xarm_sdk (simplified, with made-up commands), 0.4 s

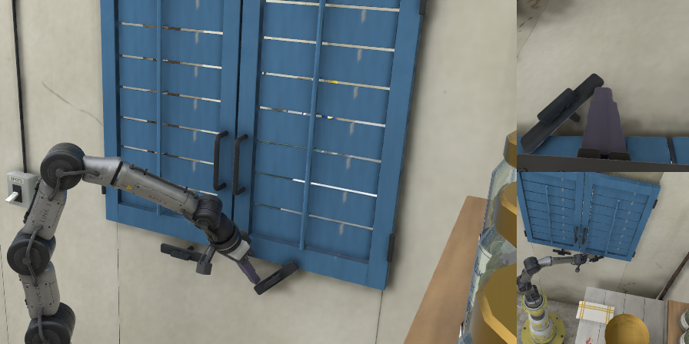R 305 -317 1087, 55 -22 -81, 36 93 -1, 0. Camera -822 -820 1740, 87 39 -31, 42 -90 5
arm.set_servo_cartesian([304.6, -317.2, 1087.1, -179.5, 36.1, 159.2])
arm.set_gripper_position(0)

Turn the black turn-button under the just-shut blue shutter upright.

arm.set_servo_cartesian([308.5, -349.6, 1060.6, -180.0, 36.3, 159.3])
